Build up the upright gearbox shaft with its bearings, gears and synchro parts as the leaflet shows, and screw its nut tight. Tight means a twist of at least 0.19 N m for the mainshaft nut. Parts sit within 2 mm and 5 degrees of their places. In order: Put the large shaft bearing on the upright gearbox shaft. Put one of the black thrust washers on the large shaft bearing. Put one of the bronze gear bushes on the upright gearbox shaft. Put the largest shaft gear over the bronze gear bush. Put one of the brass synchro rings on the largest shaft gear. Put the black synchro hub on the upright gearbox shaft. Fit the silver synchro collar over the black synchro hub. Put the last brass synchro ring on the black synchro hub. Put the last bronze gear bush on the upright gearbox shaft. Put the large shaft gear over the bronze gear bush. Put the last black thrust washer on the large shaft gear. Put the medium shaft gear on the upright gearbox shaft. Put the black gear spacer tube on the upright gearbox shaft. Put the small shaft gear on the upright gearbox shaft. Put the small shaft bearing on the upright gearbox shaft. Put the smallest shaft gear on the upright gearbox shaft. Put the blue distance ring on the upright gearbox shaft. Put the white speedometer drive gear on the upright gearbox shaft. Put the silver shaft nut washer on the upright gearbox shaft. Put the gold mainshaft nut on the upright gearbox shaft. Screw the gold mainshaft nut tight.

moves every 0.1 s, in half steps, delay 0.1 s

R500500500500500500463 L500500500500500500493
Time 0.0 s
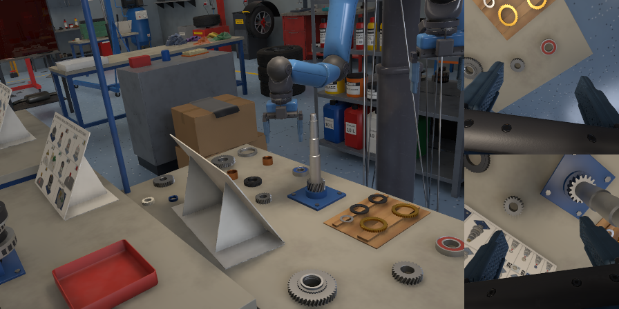C522 R529620566500600500598500482094e583577623 L615571495500600500598500482094e659537557

R498502499502506501500 L505506504502498501500
R493504497504512500500 L510516506503494499500
R489506496507520499500 L518530509504488500500
R485510494510528497500 L523538513506486500500
R483512493510532496500 L528544516507484499500
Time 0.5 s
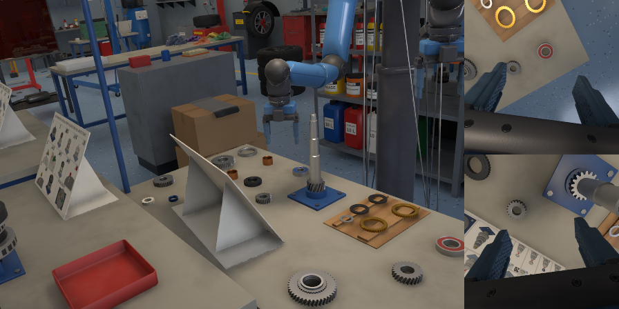C522 R527621566501600504595500470075e581576621 L618576496500600503599500488087e661539558

R483512493510534496500 L532550517509480499500
R485510494510534496500 L533554520511478500500
R485508494511534494500 L534552522509478499500
R485508494509534493500 L536550523508478501500
R488508493509534493500 L536552523510480502500
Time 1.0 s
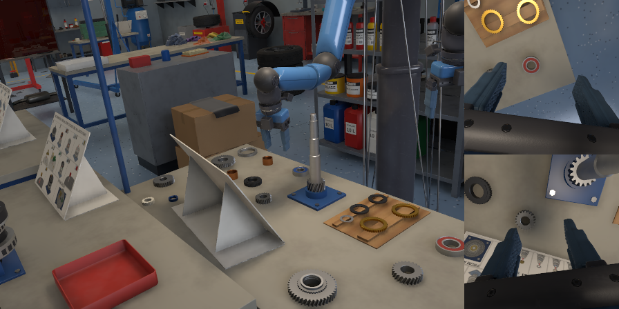C522 R522625564510599513581500441057e573573614 L627590501499599511600500508087e667548561

R490508494509534493500 L534550522510480502500
R488506493508532490500 L534548522508478501500
R488504491508532490500 L535548525508478501500
R490504492508534490500 L537548526507480503500
R492502493506534490500 L539546526507480503500
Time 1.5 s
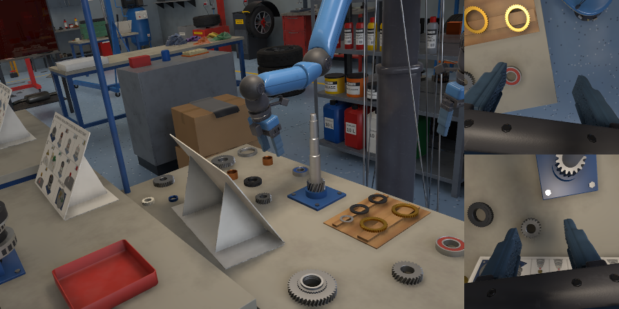C522 R519627562523596516558500418057e564567607 L637604508494598519596500528087e676557566

R493500495506532490500 L541544527507478503500
R496498494505532487500 L540540529507478503500
R497496492505532487500 L542536530507478503500
R497494492505534487500 L543534532507478503500
R497494492503534486500 L545534533507480505500
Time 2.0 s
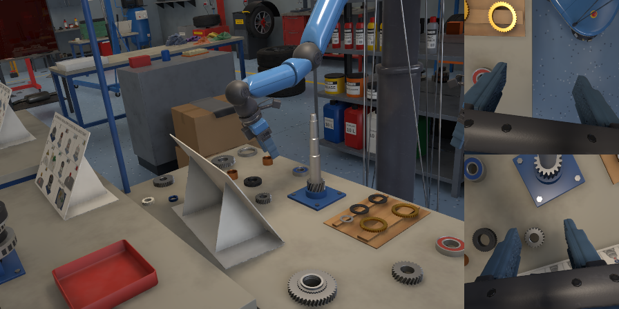C522 R517627560539591512529500404057e556561604 L649615515487596524588500548087e685565574

R499494493501532486500 L545532533507480505500
R498494495501532486500 L544532535507478505500
R499496493501532486500 L544532535507478505500
R499496493499532487500 L545530533507478505500
R499496493499534487500 L545530533505478504500
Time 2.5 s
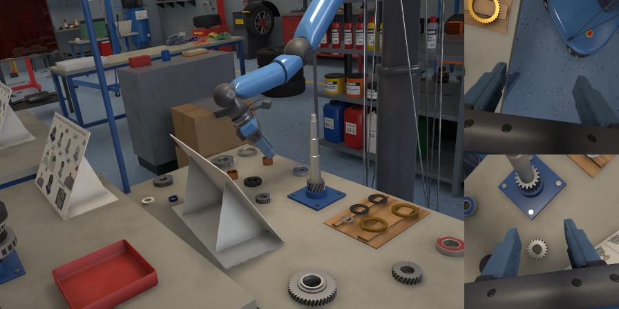C522 R517625557553585499497500400057e549557603 L661625524477594526576500565087e694572585

R499496493499534487500 L545532533505480504500
R499496491497532486500 L545532533507480505500
R499496491494532487500 L545532533506478507500
R497496492494534487500 L546532531504478506500
R497496492494534487500 L546532531504478506500
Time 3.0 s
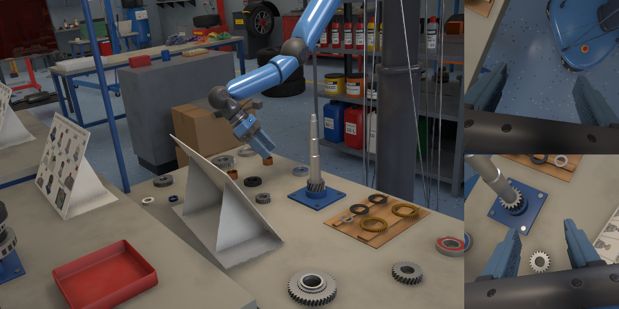C522 R516625555560577478466500406057e546557607 L674634533467591525561500580087e701577597

R497496490494532489500 L544530530504478506500
R497498492494532489500 L542530530504480506500
R497498492494532489500 L536528527504482506500
R495498491493532491500 L532524523502484505500
R496498494493526491500 L526518517501488503500
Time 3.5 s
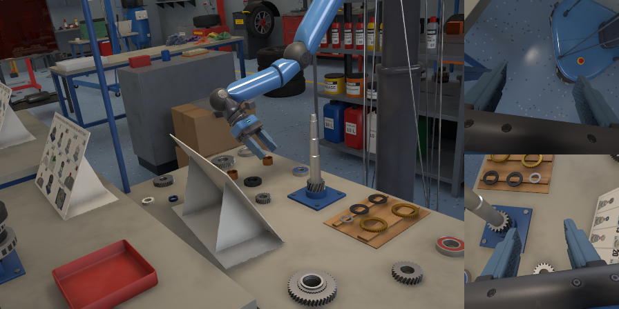C522 R515624553557568455438500421057e549561614 L686642541457588521544500590087e705579607

R500498496494518493500 L519512512501492503500
R499498497497510497500 L510506508
R498500499498504499500 L505502504500498500500
hold
L500500500
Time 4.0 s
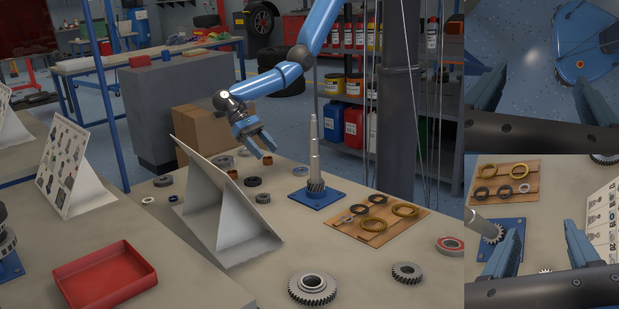C522 R514624552554564445429500430057e552564617 L689644543454587519539500592087e705579610

hold
B501501498
L500500500 B503502491
B506504482
R501500498 B509506473
B512508464
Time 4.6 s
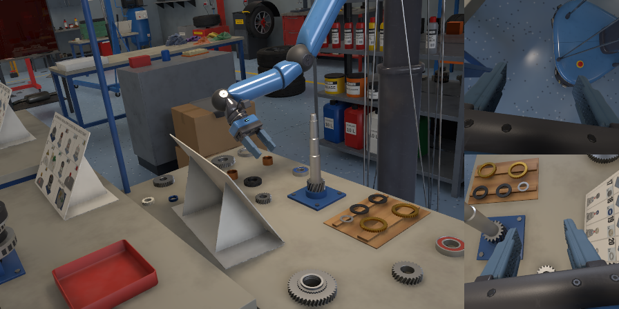C522 R512623555552564444427500432057e552564619 L687644541454587520541500591087e705579607

B515509456
B517511449
B519513443
B521514436
B524514431
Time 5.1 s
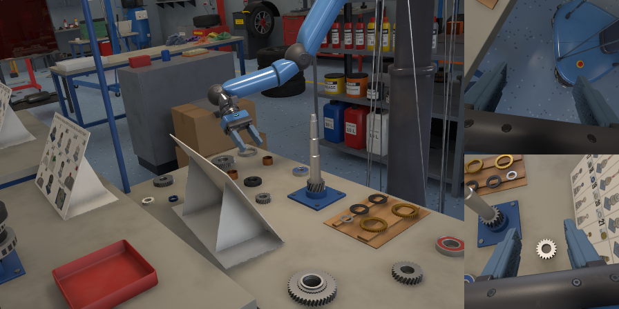C522 R501624572542564436416500446057e552564628 L670644527459587528557500582087e700579589

B525515427
B526516424
B527516422
B527516421
B527516420
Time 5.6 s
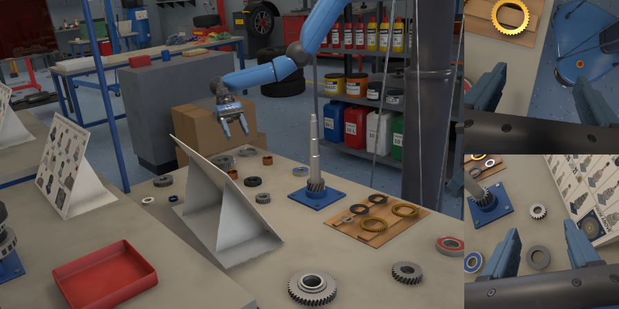C522 R490624602522564426404500472057e555564642 L640644512469587539578500563087e686579563

B527516421
B526516423
B525515427
B524515431
B522514435
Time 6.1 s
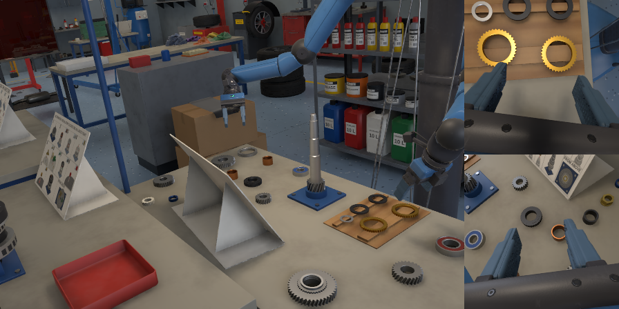C522 R489624637499564423400500501057e562564656 L605644506482587546593500537087e664579541

B519512441
B517511448
B515510455
B512508463
B509506471
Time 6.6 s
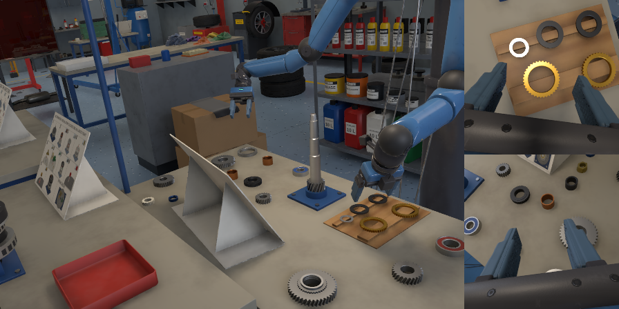C522 R494624661482564425403500523057e569564664 L579644508492587549599500516087e644579530

B507505480
B504503489
hold
hold
hold
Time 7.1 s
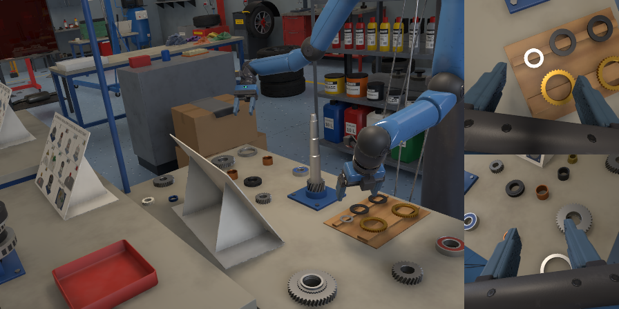C522 R496624668477564427404500529057e572564666 L571644510495587550600500509087e638579527

hold
hold
hold
L516500493504492501500
L534500485506486500500
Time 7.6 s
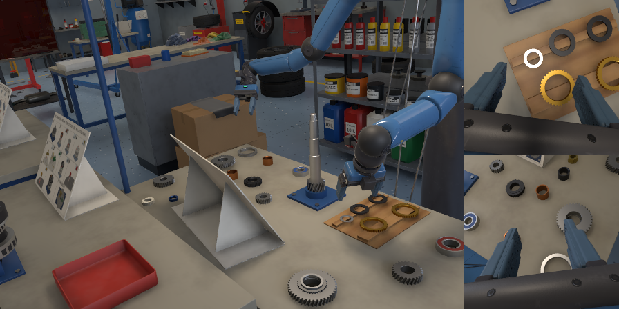C522 R497624668477564427404500529057e572564666 L571644510495587550600500509087e638579527

L550500477510478502500
L558498469512472503500
L565500468512470503500
L565498466511470504500
L564496463511470504500
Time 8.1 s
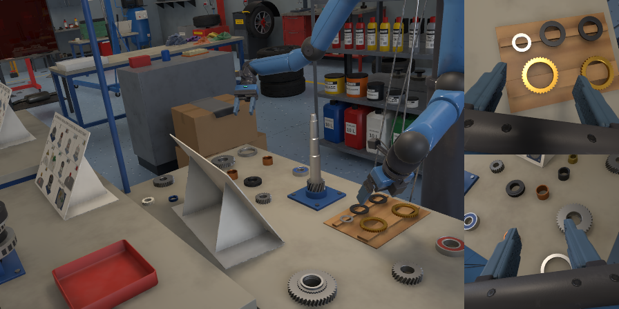C522 R497624668477564427404500529057e572564666 L585644503482581555595500531087e645580531

L565494461511470504500
L564498459511470504500
L561502460510468506500
L559510461509468506500
L557520460509470506500
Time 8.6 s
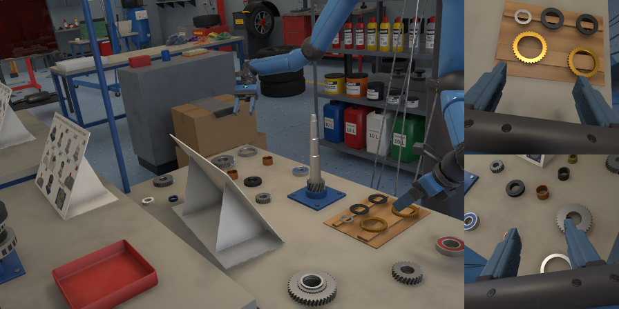C522 R497624668477564427404500529057e572564666 L602643492460573555581501558087e646580534

L554528461508470507500
L551534464506468507500
L546542466505470504500
L540546469505474504500
L528544479503484503500
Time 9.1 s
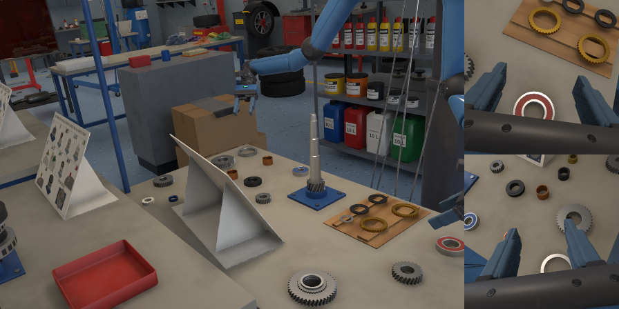C522 R497624668477564427404500529057e572564666 L617652482440566545560500580087e646580528

L515536489501492503500
L507520494500496500500
hold
hold
hold
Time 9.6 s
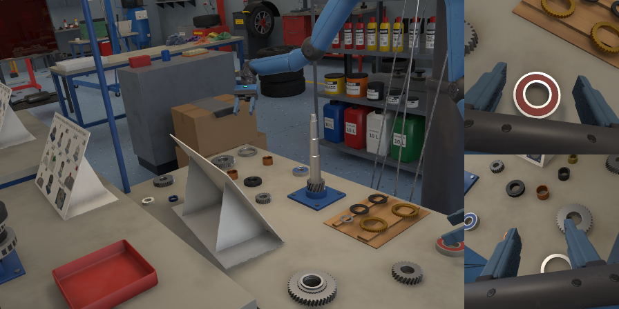C522 R497624668477564427404500529057e572564666 L621659478435564541553500585087e648579521

hold
L500518500
L502534501
L502536501
L501530498
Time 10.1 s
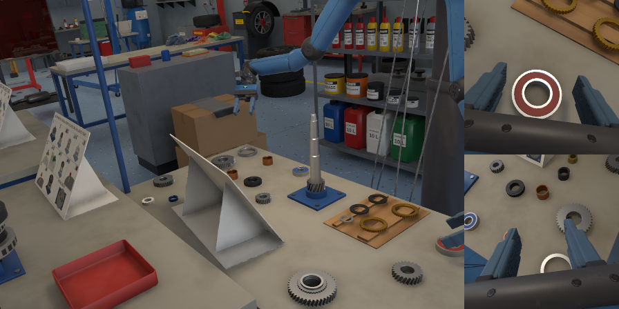C522 R497624668477564427404500529057e572564666 L621663479435564541553500585087e649579519

L500524500
L500518500
L500510500
hold
hold
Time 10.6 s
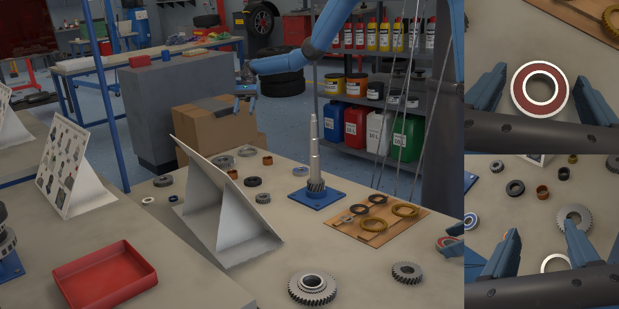C522 R497624668477564427404500529057e572564666 L621669479435564541553500585087e649577513

hold
L500500500500500500472
hold
hold
hold
hold
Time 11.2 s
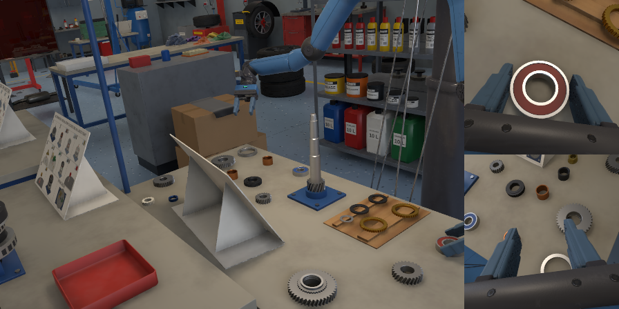C522 R497624668477564427404500529057e572564666 L621669479435564541553500585072e649577513

hold
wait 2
L502484501
L500468500
L497458501
L494454504500502500500
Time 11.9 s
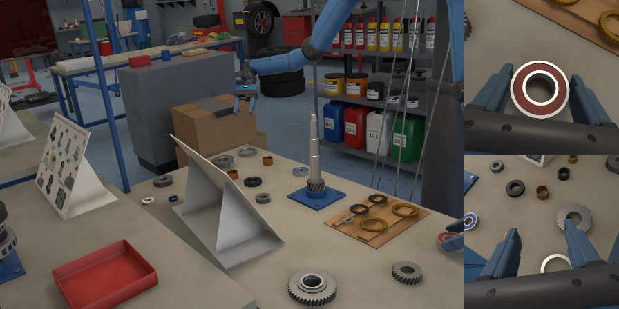C522 R497624668477564427404500529057e572564666 L621665479435564541553500585072e649578516

L478450511500506500500
L460446519499510502500
L446438528501514503500
L437434533502516501500
L432432535502518501500
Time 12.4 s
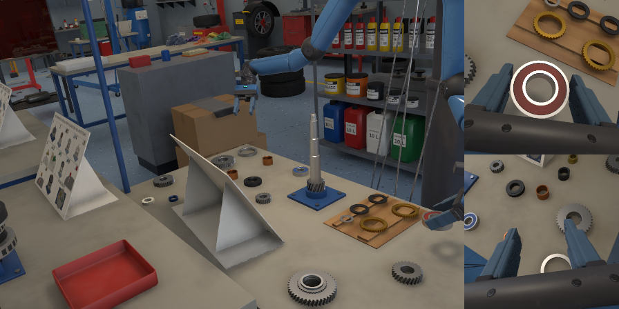C522 R497624668477564427404500529057e572564666 L611650484439565546561500579072e646580529

L431434537501518503500
L432434542501516503500
L435436545501514503500
L437438550501514503500
L440438554501514503500
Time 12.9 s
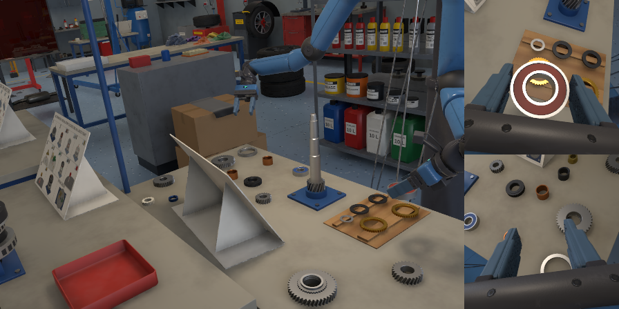C522 R497624668477564427404500529057e572564666 L592632496448565555573500569072e647580538

L442438559501514503500
L445440562501512503500
L447442567502510501500
L448444570502508501500
L452446571501506503500
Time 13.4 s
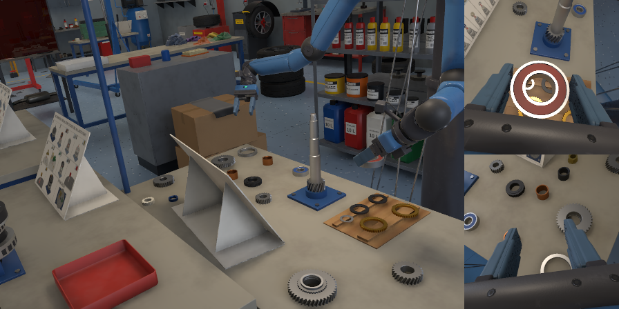C522 R497624668477564427404500529057e572564666 L577616514455565561580500560072e652579541

L457446575501506503500
L461446577502506501500
L462448580502504501500
L463450582
L467452584501502503500
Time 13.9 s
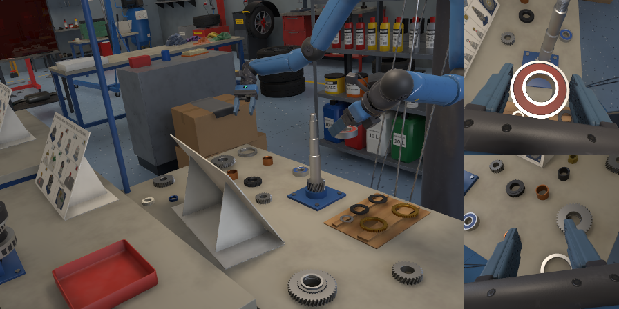C522 R497624668477564427404500529057e572564666 L566602536458565564583500555072e657579541

L466456585
L460464585
L455476581
L453486574500500500500
L461496555
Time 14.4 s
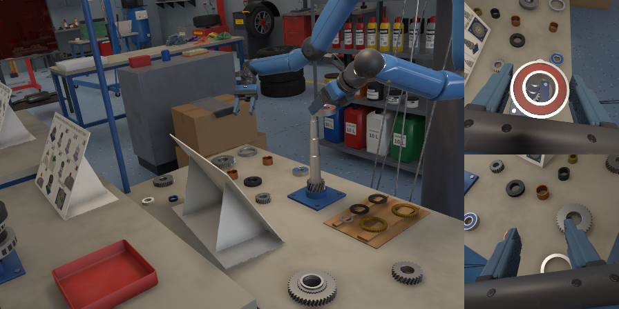C522 R497624668477564427404500529057e572564666 L556593560458565564584500554072e656579535

L471502536
L485504516
L494500504
hold
L501498498
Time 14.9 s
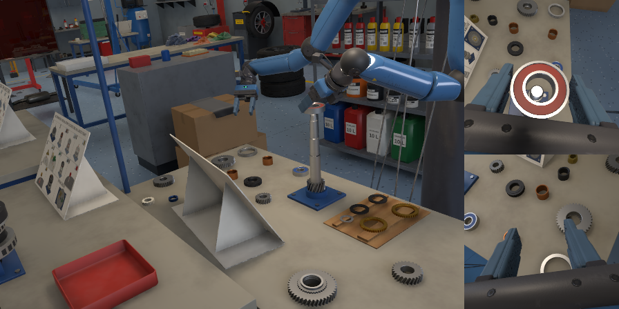C522 R496624668477564427404500529057e572564666 L551593567458565564584500554072e652580534

hold
hold
L498506499
L496512499
L498518499
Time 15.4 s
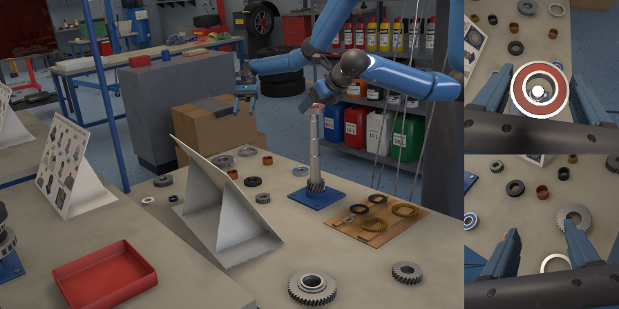C522 R496624668477564427404500529057e572564666 L551594567458565564584500554072e652580534

L500526500
L500544500
L500562500
L501578498
L503586499
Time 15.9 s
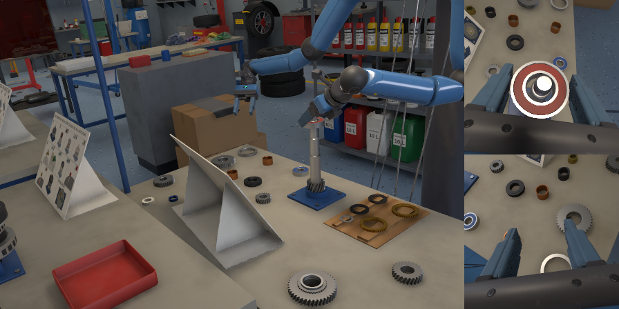C522 R497624668477564427404500529057e572564666 L550607567458564564584500554072e653580534

L503584499
L503572499
L501552498
L501534498
L501516498
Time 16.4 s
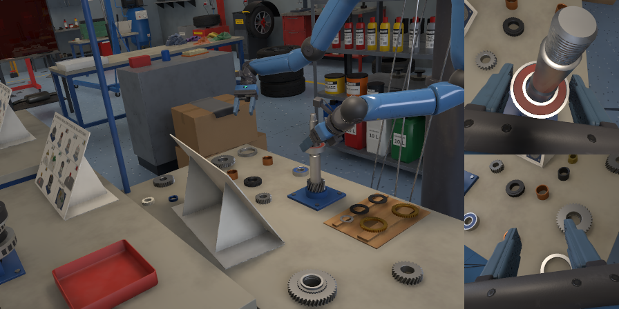C522 R497624668477564427404500529057e572564666 L550627567458564564584500554072e654579534

hold
hold
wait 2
L502506501
L503514503
L501518503
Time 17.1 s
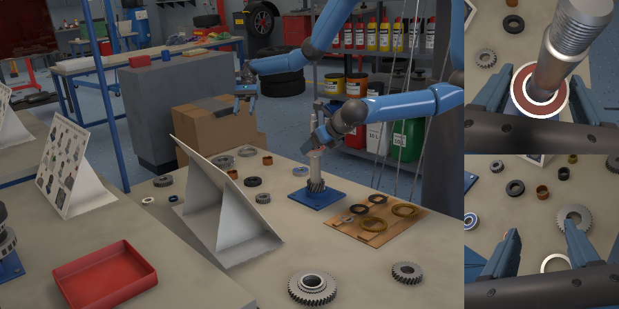C522 R497624668477564427404500529057e572564666 L550629567458565564584500554072e654579534

L502522501
L503534499
L500544500
L500548500
L502550501
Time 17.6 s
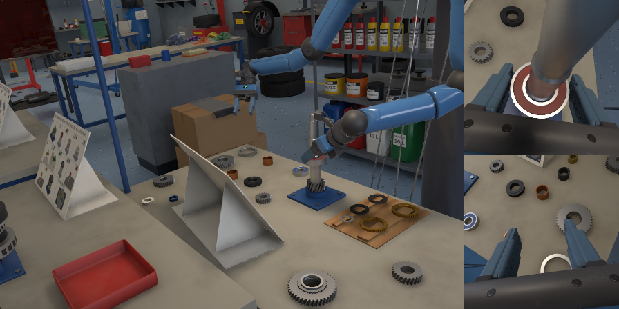C522 R497624668477564427404500529057e572564666 L551637567458564564584500554072e652580534

L500550500
L500548500
L502542501
L502532501
L501518498
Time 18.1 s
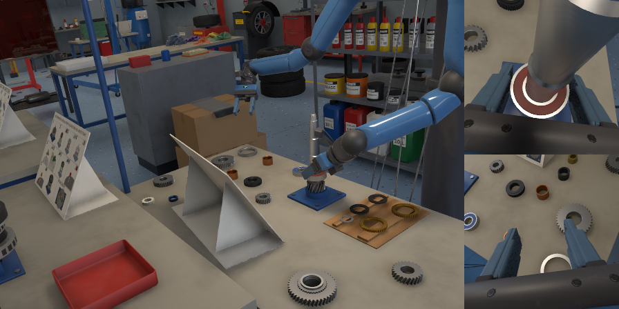C522 R497624668477564427404500529057e572564666 L551651567458564564584500554072e648580533

L500504500
hold
hold
L500500500502500501516
hold
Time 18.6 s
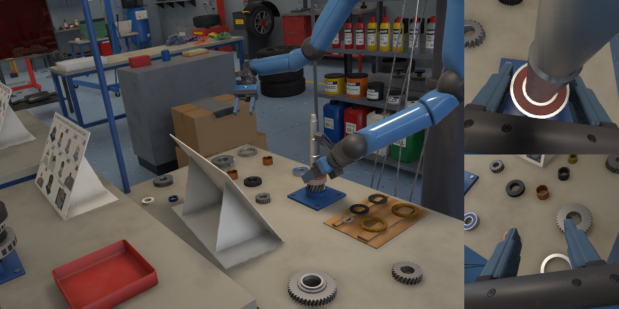C522 R497624668477564427404500529057e572564666 L551654567458565564584500554072e646580533

hold
hold
hold
hold
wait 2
L509490488
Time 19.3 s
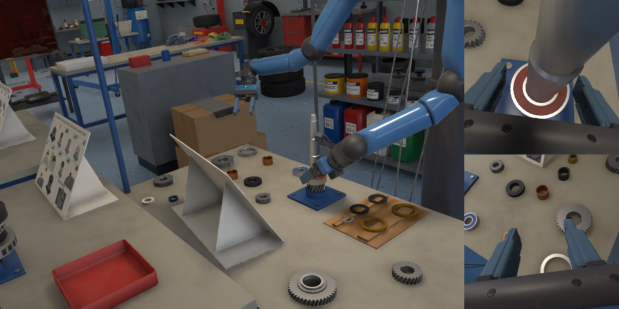C522 R497624668477564427404500529057e572564666 L551654567458564565584500554088e646580533

L519482475
L528472462
L535466449500496500485
L539464445500486500500
L541466445500476500500
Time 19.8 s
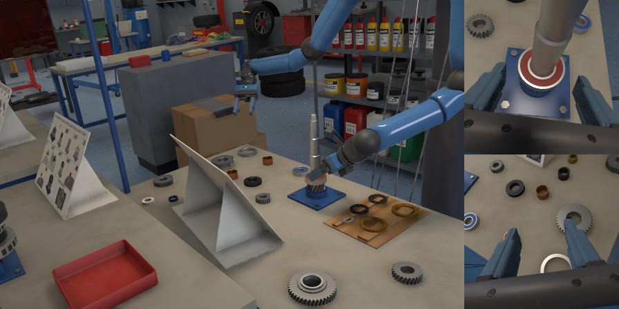C522 R497624668477564427404500529057e572564666 L557647557456564563582500557086e654580535

L540472449500470500500
L536478454500464500500
L531484461500462500500
L527492465500462500500
L525500469500462500500
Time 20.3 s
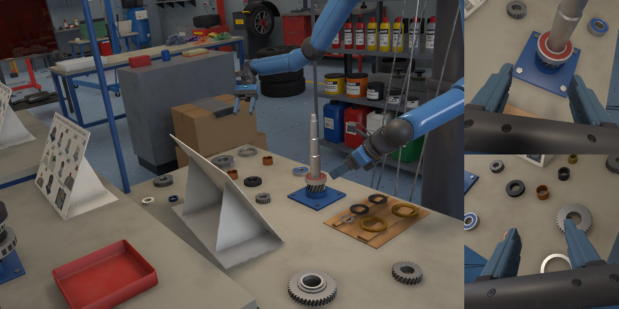C522 R497624668477564427404500529057e572564666 L566641545441564549564500577073e671576543

L524508471500464500500
L526524472500464500500
L528540472500462500500
L527558474500466500500
L527568476498470499500
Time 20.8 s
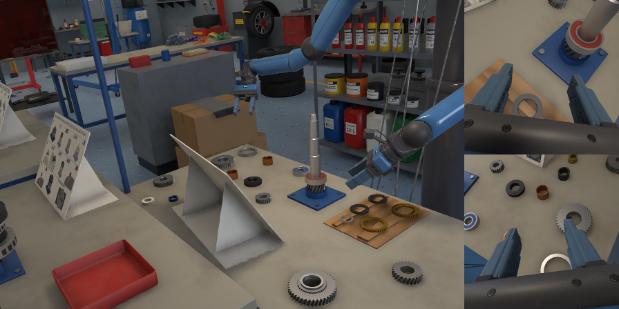C522 R497624668477564427404500529057e572564666 L574647536427564523530499595073e682571547

L518560481498480499500
L510544491500490500500
L504524495
hold
L500500500
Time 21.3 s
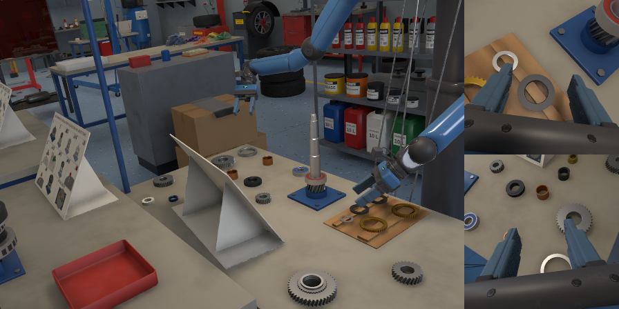C522 R497624668477564427404500529057e572564666 L577659532424564513517500599073e681572546

hold
hold
hold
L496514499
L494528498
L496528499
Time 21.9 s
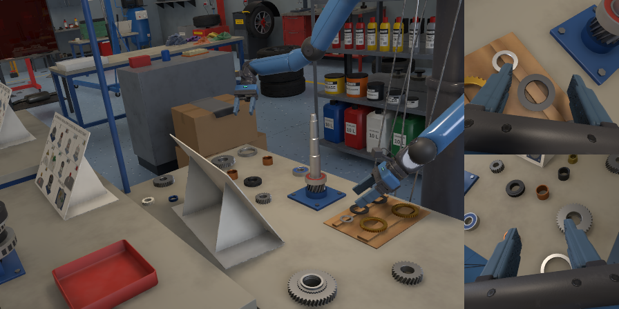C522 R497624668477564427404500529057e572564666 L577661532424564513517500599073e680572545

L500524500
L500520500
L502516501
hold
hold
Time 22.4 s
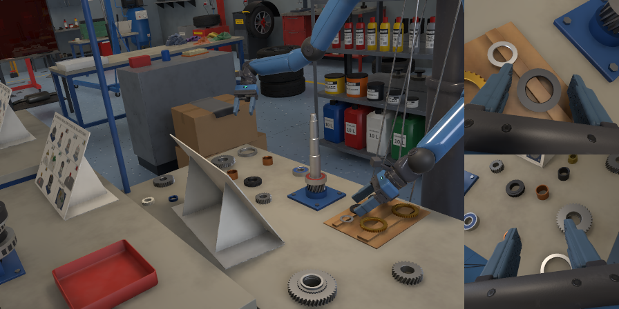C522 R497624668477564427404500529057e572564666 L577667532424564513517500599073e676574544

L500500500
hold
L500500500500498500472
hold
hold
hold
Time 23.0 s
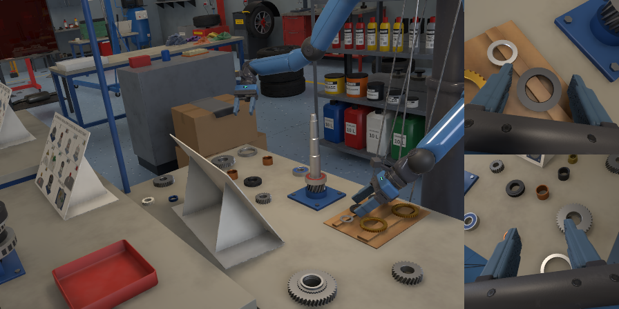C522 R497624668477564427404500529057e572564666 L577667532424564513516500599073e676574543

hold
hold
hold
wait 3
L500484500
L500466500500502500500
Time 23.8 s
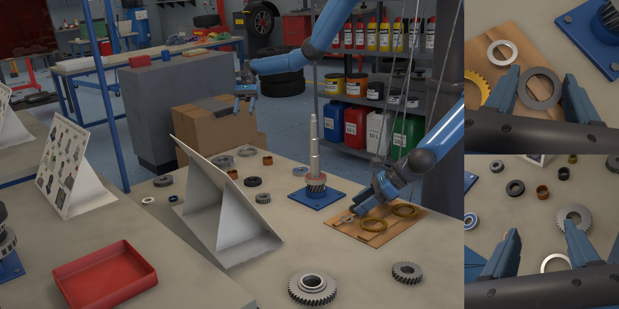C522 R497624668477564427404500529057e572564666 L577667532424564513516500599055e676574543

L499450502500504500500
L496434505500506500500
L489418511499512502500
L483408517499520502500
L478402522500526500500
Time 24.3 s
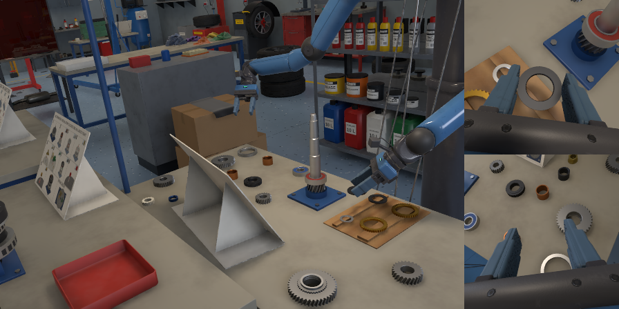C522 R497624668477564427404500529057e572564666 L575649534425564518524500597055e683571547

L477400525500528500500
L476402527502528501500
L477404532502530501500
L477404536502532501500
L476406540502534501500
